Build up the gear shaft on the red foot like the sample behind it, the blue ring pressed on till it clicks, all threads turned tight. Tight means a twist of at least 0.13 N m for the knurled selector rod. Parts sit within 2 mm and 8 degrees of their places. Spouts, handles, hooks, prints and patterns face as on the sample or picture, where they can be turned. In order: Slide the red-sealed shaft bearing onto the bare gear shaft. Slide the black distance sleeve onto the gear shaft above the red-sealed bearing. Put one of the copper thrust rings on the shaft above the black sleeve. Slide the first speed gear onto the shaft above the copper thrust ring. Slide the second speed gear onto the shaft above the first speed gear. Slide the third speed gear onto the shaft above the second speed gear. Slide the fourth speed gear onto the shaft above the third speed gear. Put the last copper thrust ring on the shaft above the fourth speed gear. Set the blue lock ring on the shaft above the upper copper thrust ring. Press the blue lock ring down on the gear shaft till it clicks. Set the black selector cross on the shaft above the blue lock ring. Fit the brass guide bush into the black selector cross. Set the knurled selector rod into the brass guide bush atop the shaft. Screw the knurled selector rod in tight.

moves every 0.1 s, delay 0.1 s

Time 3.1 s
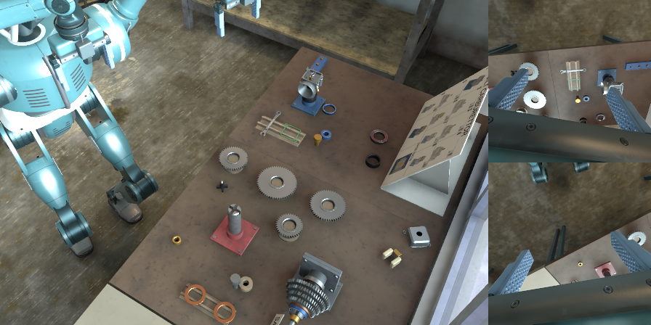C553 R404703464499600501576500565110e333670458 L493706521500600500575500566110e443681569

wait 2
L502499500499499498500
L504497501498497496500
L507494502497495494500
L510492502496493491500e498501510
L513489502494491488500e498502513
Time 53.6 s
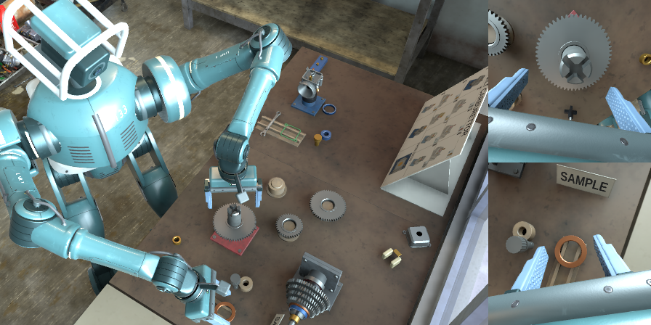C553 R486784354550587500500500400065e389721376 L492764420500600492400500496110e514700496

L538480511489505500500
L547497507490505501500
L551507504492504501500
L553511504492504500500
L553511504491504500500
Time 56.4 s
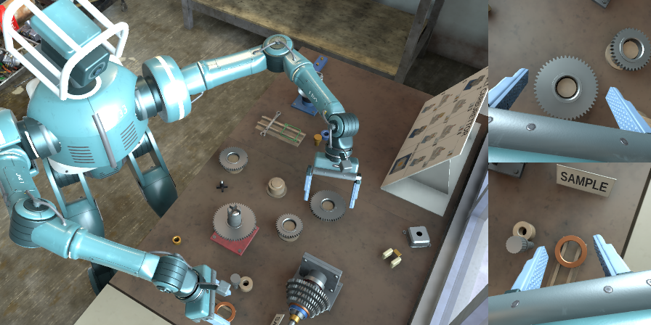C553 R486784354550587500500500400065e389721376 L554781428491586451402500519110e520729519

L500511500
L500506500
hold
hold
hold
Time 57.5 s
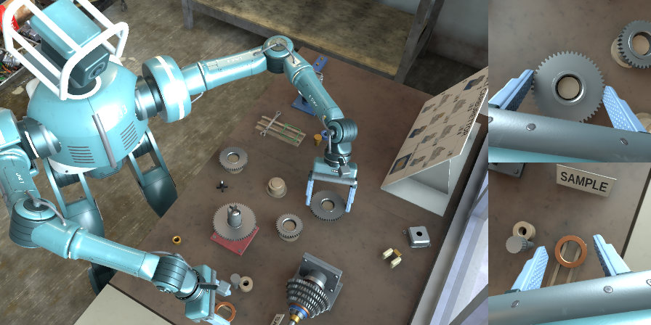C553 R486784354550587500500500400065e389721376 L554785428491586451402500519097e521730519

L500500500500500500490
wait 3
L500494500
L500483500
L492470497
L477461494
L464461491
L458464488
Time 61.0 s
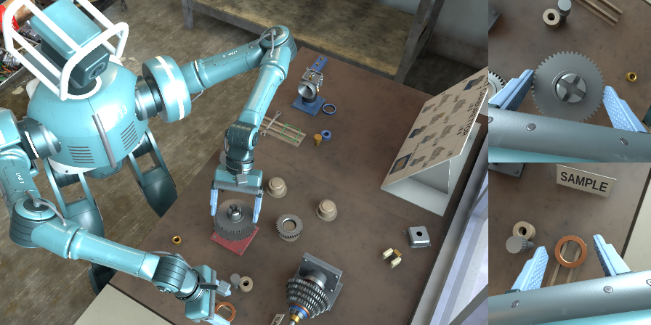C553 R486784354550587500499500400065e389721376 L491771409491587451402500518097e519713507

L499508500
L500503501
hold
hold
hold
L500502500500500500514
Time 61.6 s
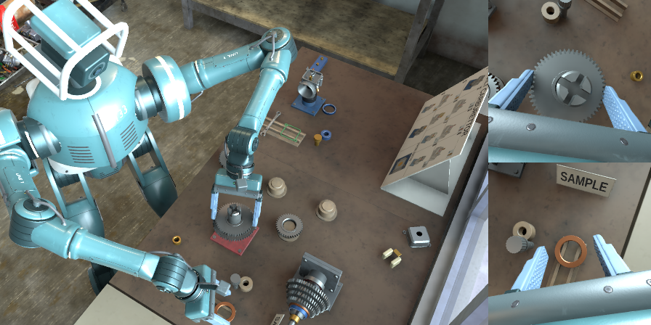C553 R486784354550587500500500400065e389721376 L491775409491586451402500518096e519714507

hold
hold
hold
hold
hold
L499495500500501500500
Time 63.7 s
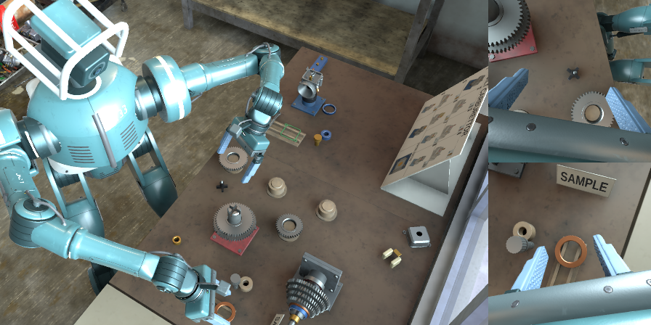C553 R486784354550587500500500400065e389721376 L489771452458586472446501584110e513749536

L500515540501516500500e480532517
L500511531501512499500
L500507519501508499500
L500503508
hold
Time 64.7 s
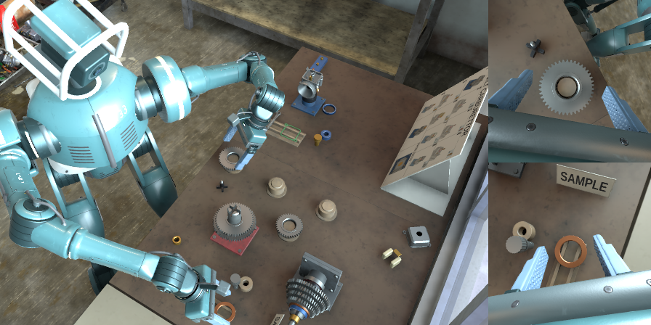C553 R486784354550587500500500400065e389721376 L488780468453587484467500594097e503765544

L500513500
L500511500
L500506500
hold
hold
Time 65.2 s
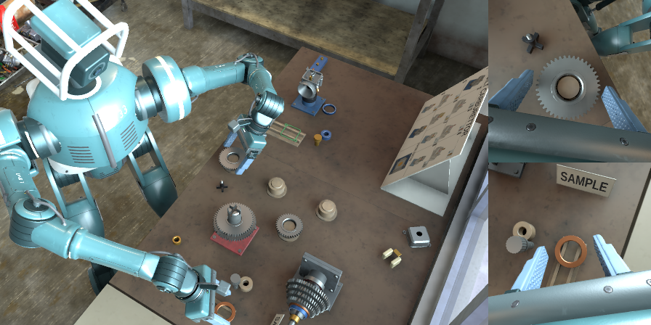C553 R486784354550587500500500400065e389721376 L488786468453587483466500594097e500767545

L500500500500500500460
L500500500500500500460
L500500500500500500460
L500500500500500500460
L500500500500500500490
L500500500500500500490
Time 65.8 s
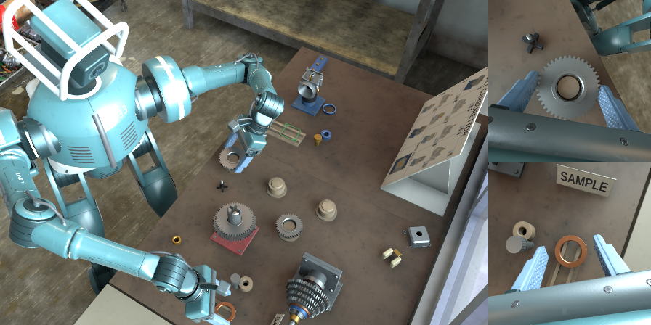C553 R486784354550587500500500400065e389721376 L488786468453587483466500594083e500767545

L500500500500500500490
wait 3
L500498500
L500490500
L500479500500499500500
L501464499500493500500
L501452497500486500500e512485494
L501449493500482500500
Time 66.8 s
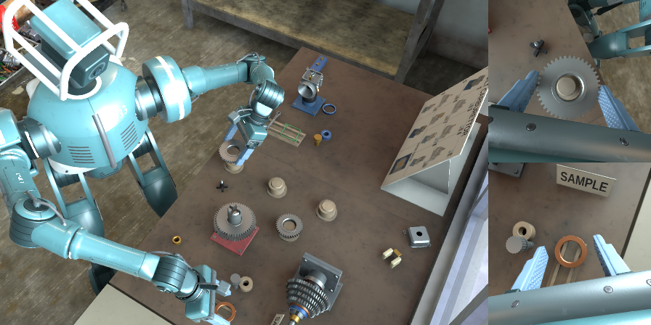C553 R486784354550587500500500400065e389721376 L488774468454587480459500591083e503765543

L501454487500482500500
L501463476500482500500
L501473465499482501500
L502483456499481501500
L502490449499481500500
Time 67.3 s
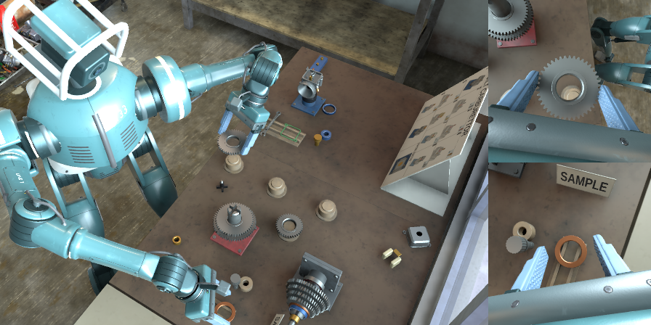C553 R486784354550587500499500400065e389721376 L489754456463587466431500573083e512751537

L502495446500482500500
L502499447500483500500
L503503450499484500500
L503506453499484500500e506470471
L503509455499484500500
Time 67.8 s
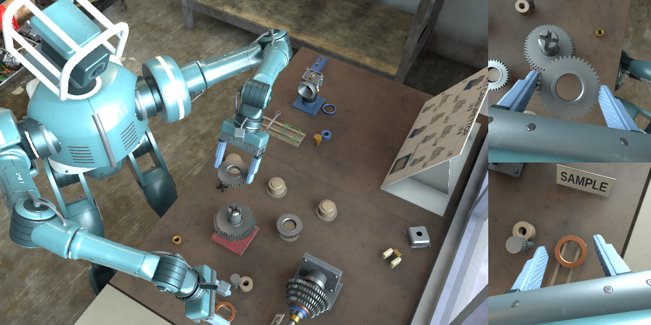C553 R486784354550587500499500400065e389721376 L490753428476587457412499548083e518728524

L502510456499485500500
L502509463499488499500
L502507474500491499500
L502504486
L501501496499498500500
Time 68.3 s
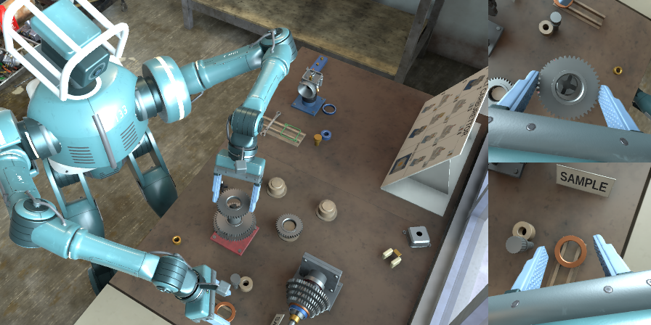C553 R486784354550587500499500400065e389721377 L491758410486587453404500527083e519715508

hold
hold
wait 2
L500502500
L500505500
L500507500
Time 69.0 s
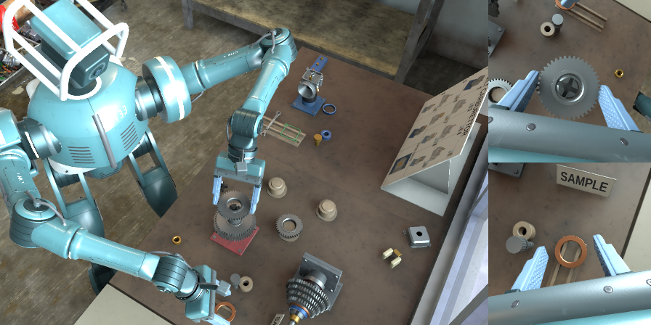C553 R486784354550587500500500400065e389721376 L491758409487587452404500526083e519715508

L500508501
L500511501
L500515500
L500519500
L500521500e503509499
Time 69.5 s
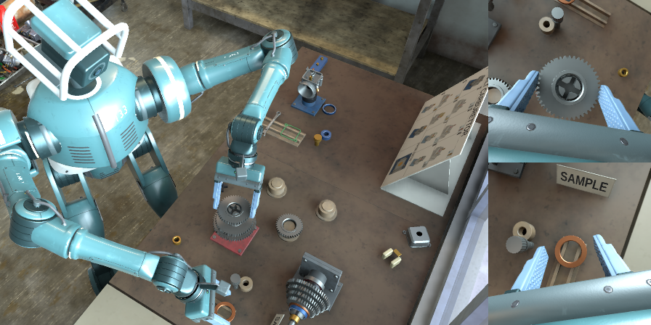C553 R486784354550587500500500400065e389721376 L491764409487587452404500526083e520716508

L500517500
L500511500
hold
L500501500
hold
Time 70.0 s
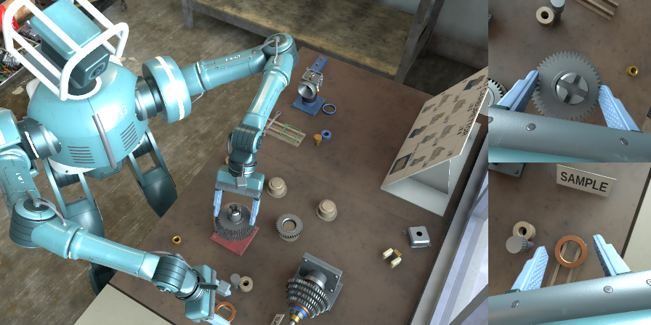C553 R486784354550587500499500400065e389721376 L491772409487587452404500526083e521719507

hold
L500500500500500500514
hold
hold
hold
hold
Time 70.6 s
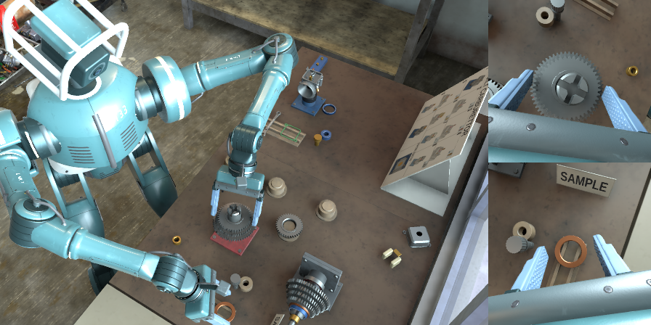C553 R486784354550587500500500400065e389721376 L491772409487587452404500526097e521719507

hold
L501497504
L503490509
L507485520
L513484534500499500500
L525489532500497500500
L539497513500497500500
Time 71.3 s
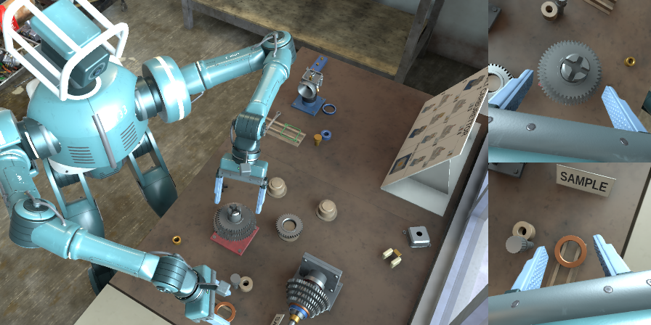C553 R486784354550587500500500400065e389721376 L494767418487586451403500526097e520724517

L547504493501497500500
L549508482
L547511479501498500500
L544516479500497500500e505495479
L533520483e504497483
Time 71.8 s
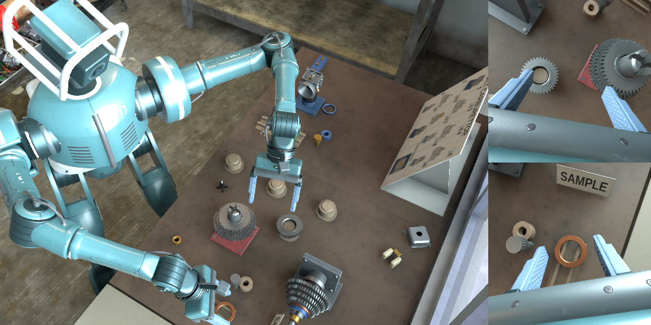C553 R486784354550587500499500400065e389721376 L518768416489587452402499521097e520725517

L519523490499498499500e502497489
L508517496e500496496
L502508499e500499498
hold
hold
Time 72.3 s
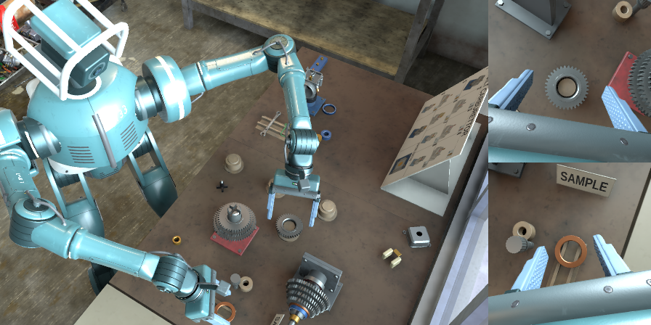C553 R486784354550587500500500400065e389721376 L528777411491587451402500519097e521724512

hold
L500505501500500500487
L500511501
L500515500
L500515500
L500512500e500497497
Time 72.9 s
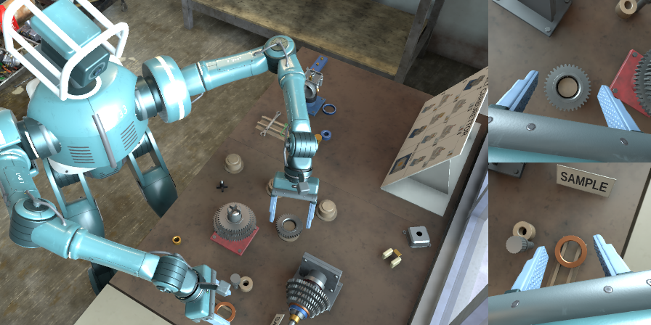C553 R486784354550587500500500400065e389721376 L528782412491587451402500518084e521725512

L500510500e500497497
L499505500e500498497
L499503501500499501500
L500500500
hold
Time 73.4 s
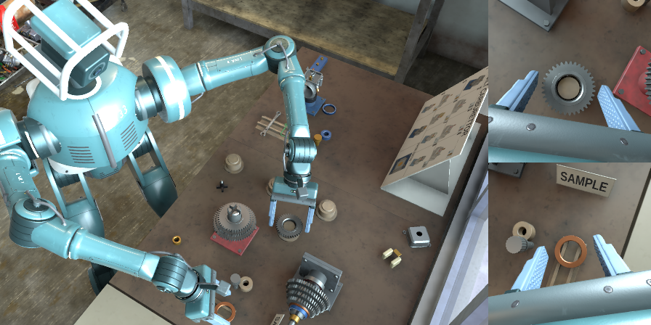C553 R486784354550587500500500400065e389721376 L527785412491587451402500518084e521724512

L500500500500501500460
L500500500500500500460
L500500500501500500460
L500500500501500500460
L500500500500500500490
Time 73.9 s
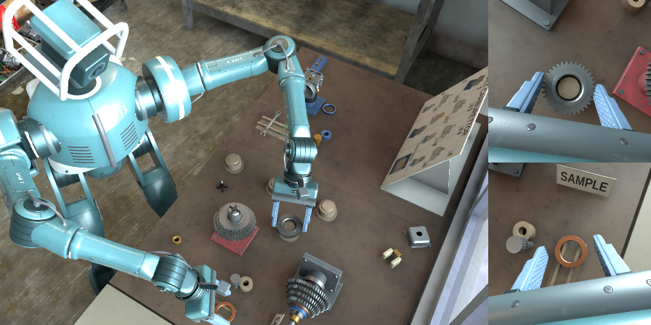C553 R486784354550587500500500400065e389721376 L527785412491587451402499518070e521724511

L500500500500500500490
L500500500500500500490
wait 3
L500498500
L500489500
L500476500
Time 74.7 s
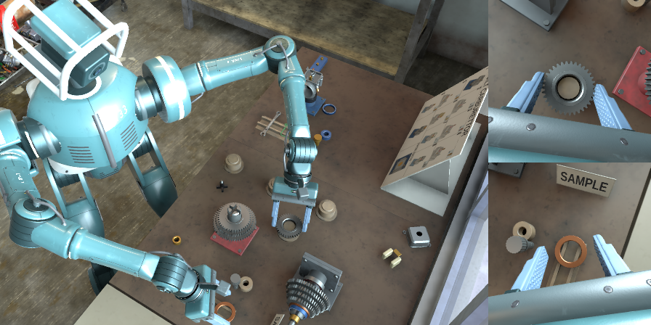C553 R486784354550587500500500400065e389721376 L527785412490587451402499518069e521724511

L498460500
L494450499
L481450499
L467458498
L457471498e496487499
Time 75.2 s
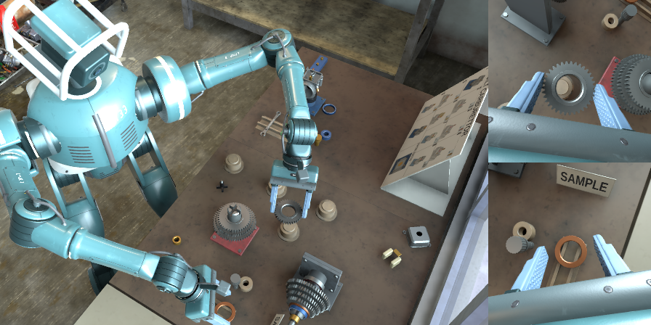C553 R486784354550587500500500400065e389721376 L524765411490587451402499518069e520718513

L452483498e497489497
L451494498500500500500e497489495
L453499498e497488493
L461502498
L471502499
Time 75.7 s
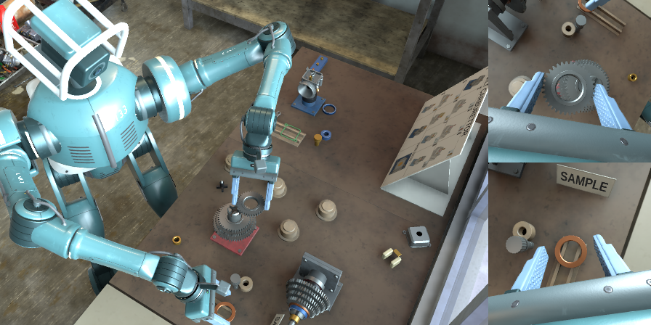C553 R486784354550587500500500400065e389721376 L499757410491587451402500518069e518712510

L484501500
hold
hold
hold
hold
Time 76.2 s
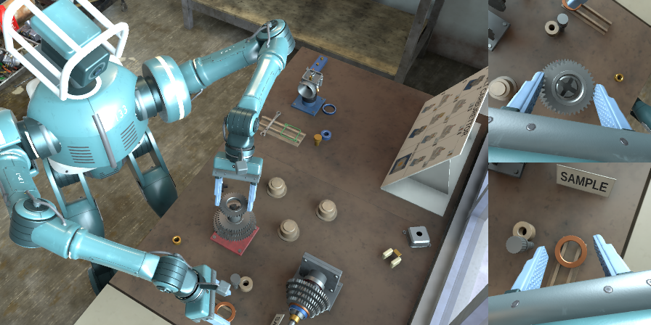C553 R486784354550587500500500400065e389721376 L491758410491587451402499518069e517709509

R499507501 L500503500
R498515502 L500506500
R498518502 L500508500
R499515501 L500510500
R500509501 L500515500
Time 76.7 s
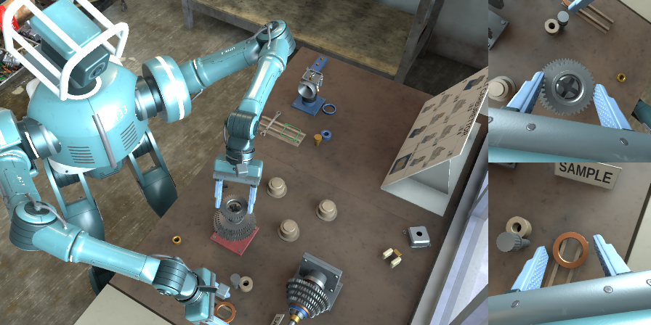C553 R486790355550587500500500400065e389723376 L491760409491587451402499518069e517709508

L500519500
R500500500 L500518501
L500513501
L500506500
hold
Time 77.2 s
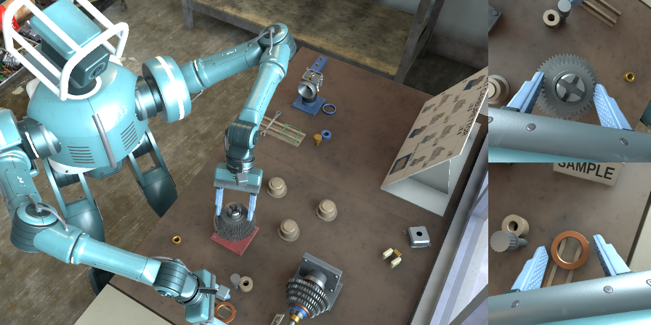C553 R486791355550587500500500400065e389724376 L491769409491587451402499518069e518711508

hold
R500500500499500500480 L500501500500500500515
hold
hold
hold
